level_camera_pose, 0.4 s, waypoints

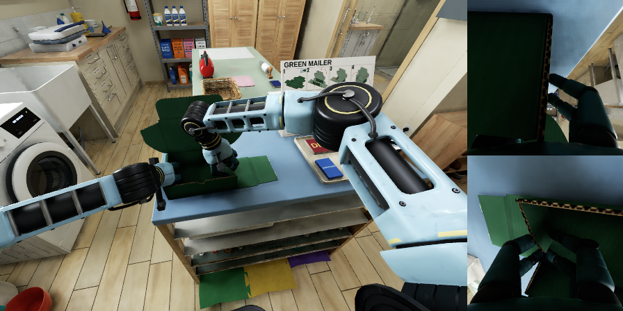R -16 444 393, 32 94 10, -90 34 -27, 0, tips 18 -2 128, 19 12 128, -19 6 126, -19 -8 128. L -211 437 375, -7 69 72, -98 7 -17, 5, tips 18 11 127, 19 -10 128, -19 -11 129, -19 10 129. Base. Camera 1354, 0 69 72, 100 0 0
R496611348532594510410534473000t500500500i500500500m500500500r500500500 L447609344493569572402507483005t500500500i500500500m500500500r500500500 B500500500

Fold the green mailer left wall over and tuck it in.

R496612348533594510410534473000t501521486i500470480m500473482r500530479 L448612343500567574401512489007t501500501i500498500m500512495r500487494
